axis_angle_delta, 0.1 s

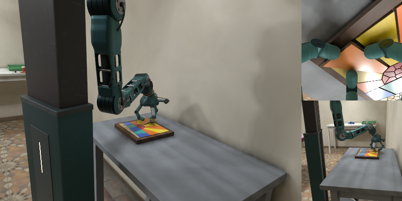R 427 88 825, 1 2 -100, -100 -6 -1, 40, tips 0 -27 136, 24 14 137, -25 15 137. Base. Camera -434 -632 1230, 75 62 -25, 64 -76 4

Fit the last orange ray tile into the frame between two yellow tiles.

position: -0.1 -0.1 0.0; rotation: 0.00 0.00 -1.00 1.0; gripper: 2.5; thumb: 0.0 0.2 0.0; index: -0.6 -0.1 -0.2; middle: 0.6 -0.2 -0.3
base: 0.0 0.0 0.0
